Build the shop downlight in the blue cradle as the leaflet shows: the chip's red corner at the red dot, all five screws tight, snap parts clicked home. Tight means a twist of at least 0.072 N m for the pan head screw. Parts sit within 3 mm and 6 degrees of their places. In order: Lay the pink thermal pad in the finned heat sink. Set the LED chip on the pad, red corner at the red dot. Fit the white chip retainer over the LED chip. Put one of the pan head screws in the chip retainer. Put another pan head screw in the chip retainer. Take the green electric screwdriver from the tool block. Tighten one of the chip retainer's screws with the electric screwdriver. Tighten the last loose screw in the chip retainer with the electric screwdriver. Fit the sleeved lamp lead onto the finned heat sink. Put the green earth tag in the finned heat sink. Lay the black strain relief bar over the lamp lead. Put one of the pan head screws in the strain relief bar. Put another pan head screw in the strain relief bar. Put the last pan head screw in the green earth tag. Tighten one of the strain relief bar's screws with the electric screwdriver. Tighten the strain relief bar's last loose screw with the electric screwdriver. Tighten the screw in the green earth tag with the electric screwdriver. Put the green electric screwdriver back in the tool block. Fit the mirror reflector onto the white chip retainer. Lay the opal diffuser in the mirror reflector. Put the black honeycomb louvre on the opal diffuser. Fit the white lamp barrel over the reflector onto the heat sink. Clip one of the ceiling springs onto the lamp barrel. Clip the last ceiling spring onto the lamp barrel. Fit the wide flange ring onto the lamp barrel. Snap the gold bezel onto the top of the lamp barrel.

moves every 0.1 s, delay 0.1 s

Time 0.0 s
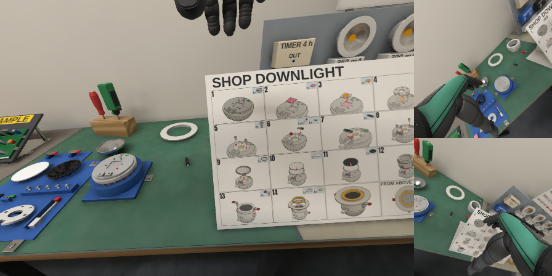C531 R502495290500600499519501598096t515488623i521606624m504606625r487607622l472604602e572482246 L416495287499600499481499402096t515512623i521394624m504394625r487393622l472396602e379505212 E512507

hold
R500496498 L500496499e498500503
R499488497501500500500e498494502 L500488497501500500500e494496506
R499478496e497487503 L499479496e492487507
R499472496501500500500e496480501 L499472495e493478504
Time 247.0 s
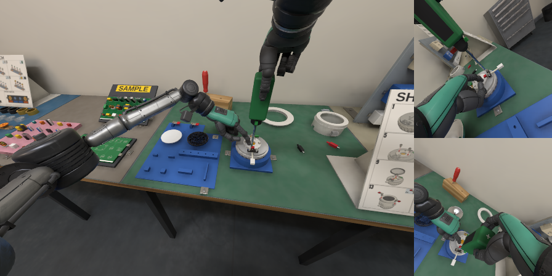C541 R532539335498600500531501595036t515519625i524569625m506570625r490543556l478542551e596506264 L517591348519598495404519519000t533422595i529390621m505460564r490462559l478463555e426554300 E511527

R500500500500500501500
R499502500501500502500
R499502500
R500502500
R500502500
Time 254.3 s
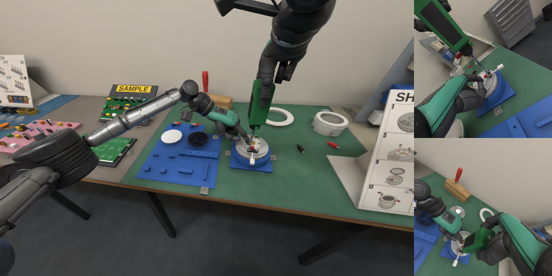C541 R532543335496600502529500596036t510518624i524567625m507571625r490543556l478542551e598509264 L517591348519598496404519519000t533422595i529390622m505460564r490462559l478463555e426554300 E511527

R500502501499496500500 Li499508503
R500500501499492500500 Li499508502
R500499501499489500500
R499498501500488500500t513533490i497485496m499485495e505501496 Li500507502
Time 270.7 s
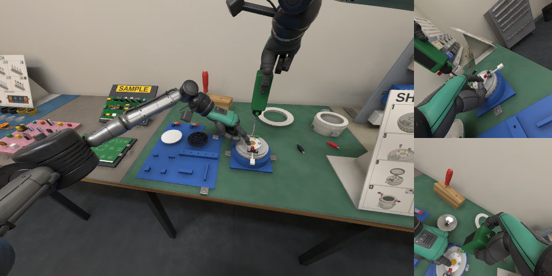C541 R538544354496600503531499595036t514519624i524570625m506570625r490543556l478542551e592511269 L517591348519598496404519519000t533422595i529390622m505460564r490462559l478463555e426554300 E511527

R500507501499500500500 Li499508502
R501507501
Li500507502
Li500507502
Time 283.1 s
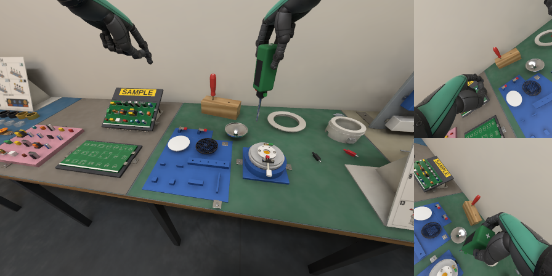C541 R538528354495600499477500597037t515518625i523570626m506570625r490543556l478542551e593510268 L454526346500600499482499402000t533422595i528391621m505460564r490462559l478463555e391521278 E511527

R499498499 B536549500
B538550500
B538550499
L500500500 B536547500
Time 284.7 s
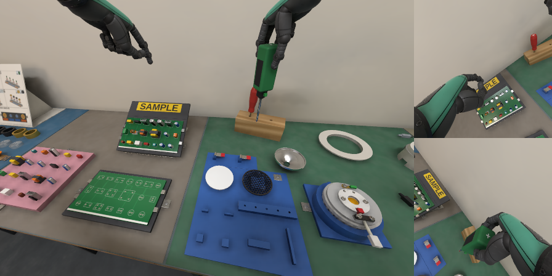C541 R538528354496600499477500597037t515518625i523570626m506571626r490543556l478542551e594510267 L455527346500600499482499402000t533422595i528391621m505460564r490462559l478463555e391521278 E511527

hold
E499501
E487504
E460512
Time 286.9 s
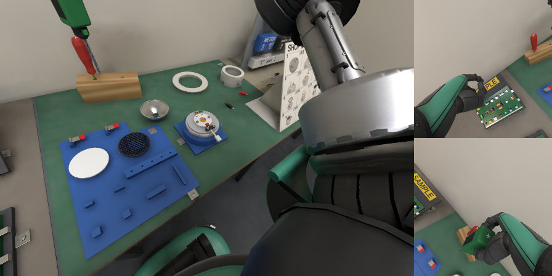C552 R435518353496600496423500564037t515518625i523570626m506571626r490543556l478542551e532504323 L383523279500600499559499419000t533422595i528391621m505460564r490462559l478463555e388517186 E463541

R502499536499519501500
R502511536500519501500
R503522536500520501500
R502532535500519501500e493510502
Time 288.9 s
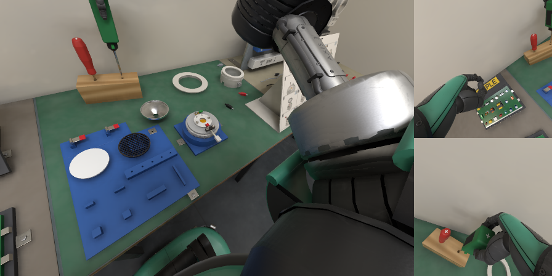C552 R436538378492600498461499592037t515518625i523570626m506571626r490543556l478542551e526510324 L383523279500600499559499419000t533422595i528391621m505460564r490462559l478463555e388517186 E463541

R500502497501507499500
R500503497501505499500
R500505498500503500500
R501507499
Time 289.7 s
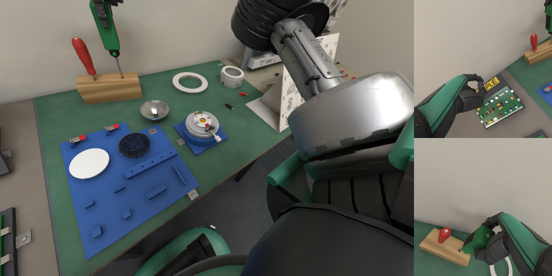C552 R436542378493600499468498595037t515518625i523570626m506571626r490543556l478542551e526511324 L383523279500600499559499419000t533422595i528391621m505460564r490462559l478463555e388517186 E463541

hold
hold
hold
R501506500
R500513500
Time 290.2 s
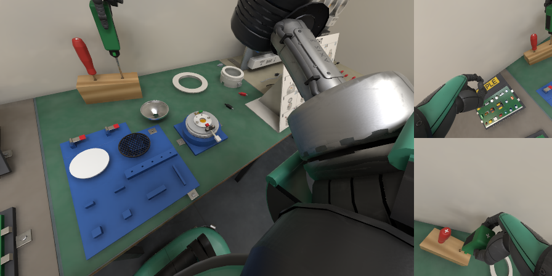C552 R436543378493600499468498595037t515518625i523570625m506570625r490543556l478542551e526511325 L383523279500600499559499419000t533422595i528391621m505460564r490462559l478463555e388517186 E463541

R500521500
R500529500e504508504
R499530502
R500516501
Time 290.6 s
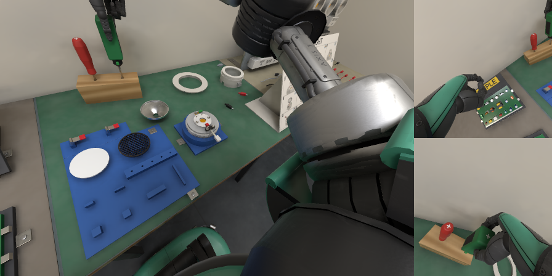C552 R436551378493600499468499595037t514518625i523570625m506571625r490543556l478542551e528514325 L383523279500600499559499419000t533422595i528391621m505460564r490462559l478463555e388517186 E463541

R501509499
R501506498
hold
hold
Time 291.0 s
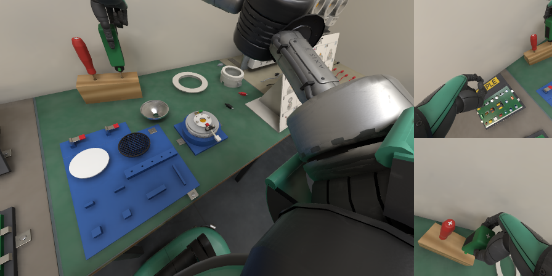C552 R436556378493600499468499595037t514518625i523570625m506571625r490543556l478542551e528516326 L383523279500600500559499419000t533422595i528391621m505460564r490462559l478463555e388517186 E463541

hold
R501498499
hold
hold
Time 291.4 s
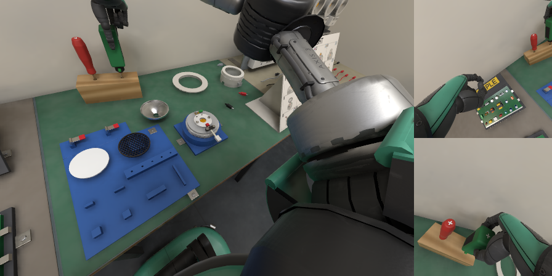C552 R436556378493600499468499595037t514518625i523570625m506571625r490543556l478542551e529516326 L383523279500600499559499419000t533422595i528391621m505460564r490462559l478463555e388517186 E463541

hold
R500499500t500509499i500496499m500495499
Rt499500500i500499500m500499500
Rt500499500i500501500m500501500
Rt500499500i500502500m500502500
Rt500499500i500503500m500502500
Rt500498500i500503500m500503500
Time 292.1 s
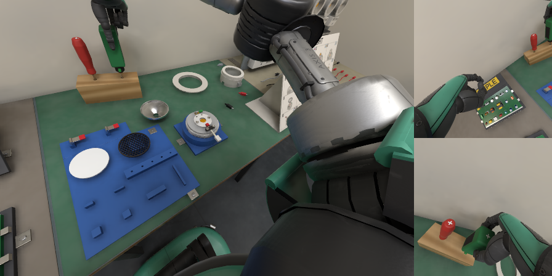C552 R436556378493600499468499595042t514516625i524572626m506573626r490543556l478542551e528516326 L383523279500600499559499419000t533422595i528391621m505460564r490462559l478463555e388517186 E463541

Rt501493500i500509500m500508500r500498503l501499503
Rt501489500i500514500m500513500r500499503
Ri500513500m500512500r500498506l501498506
Rt500495499r500500504
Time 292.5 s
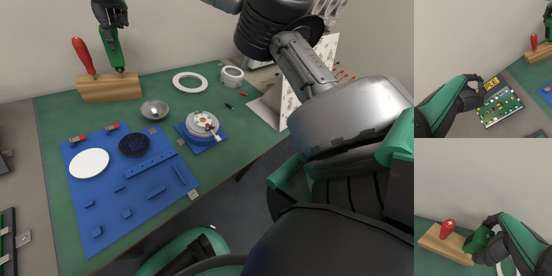C552 R436556378493600499468499595065t515506625i524586626m506585626r490542560l478540554e528516326 L383523279500600499559499419000t533422595i528391621m505460564r490462559l478463555e388517186 E463541

Rt500499499r500499503l500500503
Rr500500502l500500502
Rm501501499r500500502
Rr500500502l501500502
Rr500500502
hold
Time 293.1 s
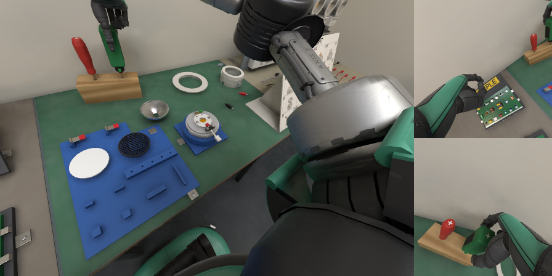C552 R436556378493600499468499595068t515505624i524588626m507589625r490541565l479539559e528516326 L383523279500600499559499419000t533422595i528391621m505460564r490462559l478463555e388517186 E463541

Rr500499501
Rr500499501
hold
R501498500
R501490499
R500481499
R500472499
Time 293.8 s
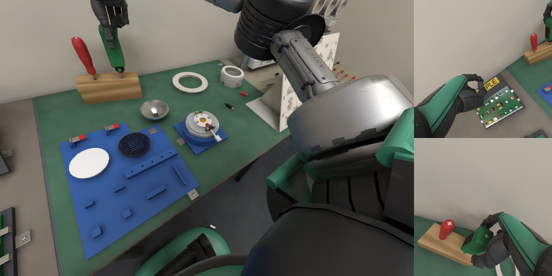C552 R436552378493600499468498595068t515505624i524588626m507589625r490540566l479539559e528515326 L383523279500600499559499419000t533422595i528391621m505460564r490462559l478463555e388517186 E463541

R500466499t500498500i500503499m500502500
R500458500t500492500i500508499m500508500e491482492
R503455497t500487500i500513500m500513500e492479491
R514459488500497499500t500485499i500513500m500515500
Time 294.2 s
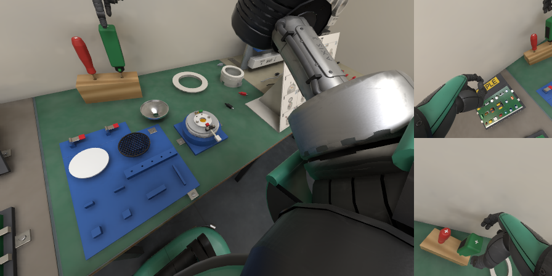C552 R436538378493600499468499595079t515500624i524594625m507594625r490540566l479539559e526510324 L383523279500600499559499419000t533422595i528391621m505460564r490462559l478463555e388517186 E463541

R526469477500493498500
R536491471500490497500i500504499
R538512469500490497500
R534532472500491498500e550511509
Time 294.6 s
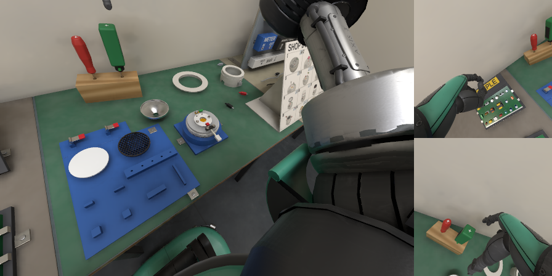C552 R447529369496600499459499591096t515488623i524606624m507606625r490540566l479539559e536505325 L383522279500600500559499419000t533422595i528391621m505460564r490462559l478463555e388517186 E463541

R528543476499492498500
R523549480499494498500
R520553482499495498500
R518553484500495499500
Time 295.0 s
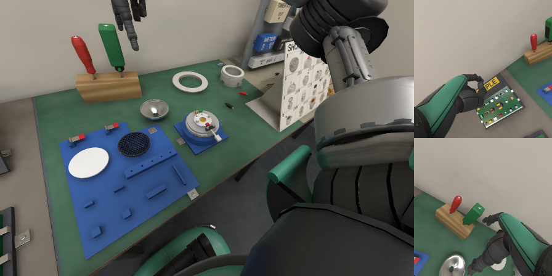C552 R458546359498600499450499587096t515488623i524606624m507606625r490540566l479539559e554511328 L383523279500600499559499419000t533422595i528391621m505460564r490462559l478463555e388517186 E463541

R516553486500495499500e523520501
R516553486499496499500e519518500
R515553486499496499500e518518499
R515553487500496499500e515519499
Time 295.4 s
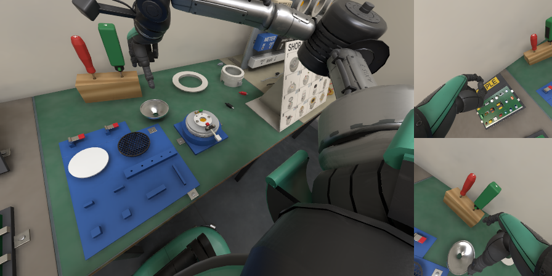C552 R465568353499600499445501583096t515488623i524606624m507606625r490540566l479539559e564519328 L383522279500600499559499419000t533422595i528391621m505460564r490462559l478463555e388517186 E463541

R513548489500496499500e514514498
R509542492
R504529496500499500500
R502517498
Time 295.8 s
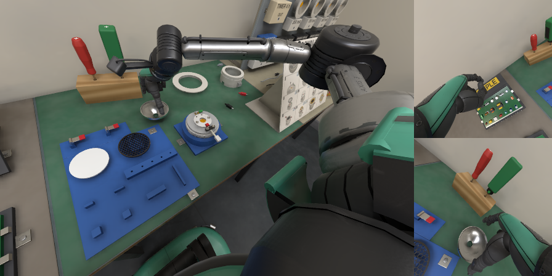C552 R469587349500600499441501581096t515488623i524606624m507606625r490540566l479539559e569526328 L383523279500600500559499419000t533422595i528391621m505460564r490462559l478463555e388517186 E463541

hold
R500500500
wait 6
R499499500
hold
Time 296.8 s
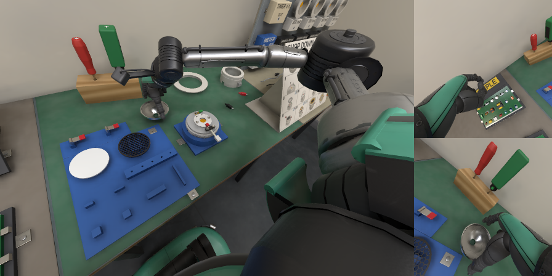C552 R469590349500600499441501581096t515488623i524606624m507606625r490540566l479539559e569528328 L383523279500600499559499419000t533422595i528391621m505460564r490462559l478463555e388517186 E463541

hold
hold
R500503500
R499507501
R499509501
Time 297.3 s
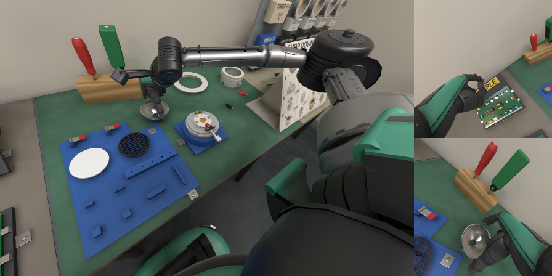C552 R469591349501600499441501581096t515488623i524606624m507606625r490540566l479539559e568528328 L383523279500600499559499419000t533422595i528391621m505460564r490462559l478463555e388517186 E463541

R499507500
R500505500
R501503500
R501502500
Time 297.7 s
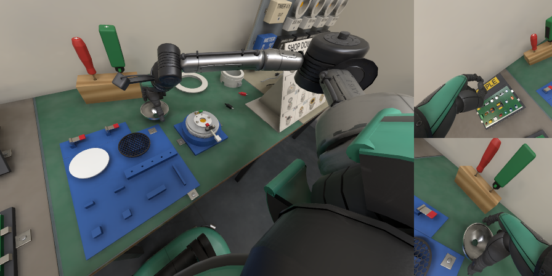C552 R469593349501600499441501581096t515488623i524606624m507606625r490540566l479539559e568529328 L383523279500600499559499419000t533422595i528391621m505460564r490462559l478463555e388517186 E463541

hold
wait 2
Rt500505501i500495501m500494500
hold
Rt500506501i500495501m500494500
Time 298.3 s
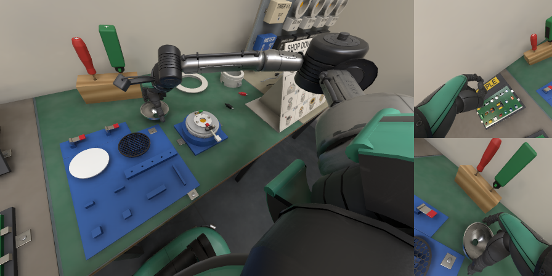C552 R469594349500600499441501581096t515491624i524603625m507603625r490540566l479539559e568529328 L383523279500600499559499419000t533422595i528391621m505460564r490462559l478463555e388517186 E463541

Rt500507500i500494500m500494500
Rt500506500m500494500
Rt500503501i499500500m500499500
Rt500507502i500499501m500498501r500500498l500500499
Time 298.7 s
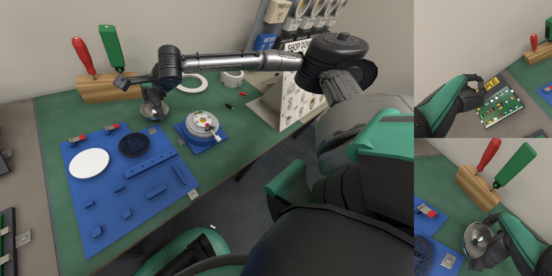C552 R469594349500600499441501581089t515495624i524598625m507598625r490540566l479539559e568529328 L383523279500600499559499419000t533422595i528391621m505460564r490462559l478463555e388517186 E463541

Rt500509502i500497501m500497500r500500497l500500497
Rm500495500
Ri500496501r500500497l501500497
Rr500500497
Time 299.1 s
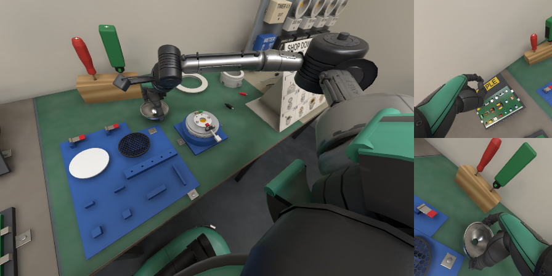C552 R469594349501600499441501581089t515495625i524599625m507599625r490540563l479540557e568529328 L383523279500600499559499419000t533422595i528391621m505460564r490462559l478463555e388517186 E463541

Rl501501498
Rr500500497l500500498
R500498500
R500494500r500501498l500501498
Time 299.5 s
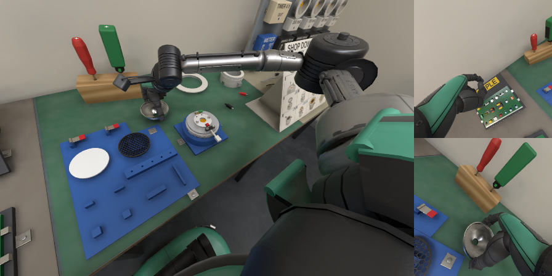C552 R469594349501600499441501581089t515495625i524599626m507599625r490540559l479540554e568529328 L383523279500600499559499419000t533422595i528391621m505460564r490462559l478463555e388517186 E463541

R501488499500499500500
R506479498500497500500
R513471495500495500500r500501499
R524467491500491500500
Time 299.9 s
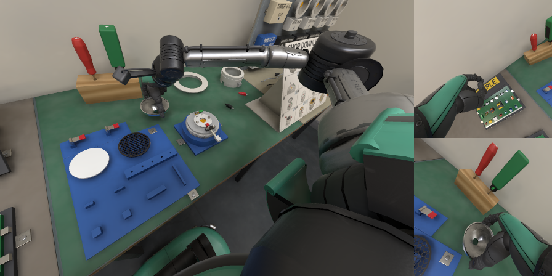C552 R471586348500600499438501579089t515495625i524599626m507599625r490541558l479541553e572528327 L383523279500600499559499419000t533422595i528391621m505460564r490462559l478463555e388517186 E463541

R534468487500488500500
R541470485500486500500
R544473484500484500500
R546479484499483500500
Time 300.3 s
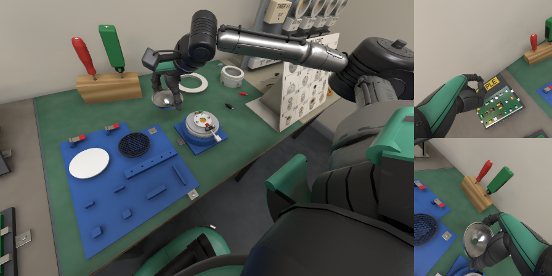C552 R484575344500600500427500568089t515495625i524599626m507599625r490541558l479541552e585527321 L383523279500600499559499419000t533422595i528391621m505460564r490462559l478463555e388517186 E463541

R547486483499483500500
R547493483499483500500
R544498484499484499500
R533505488499487499500e524513468
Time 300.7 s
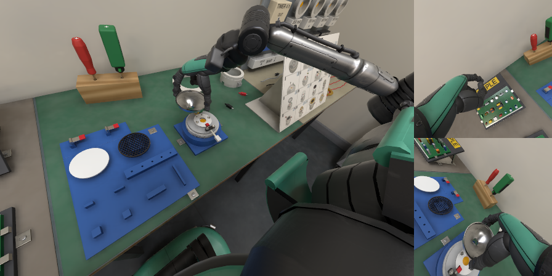C552 R502570337500600500413500549089t515495625i524599626m507599625r490541558l479541552e603531306 L383523279500600499559499419000t533422595i528391621m505460564r490462559l478463555e388517186 E463541

R520510493499492499500e514510480
R509509497e506506491
Re502501497
hold
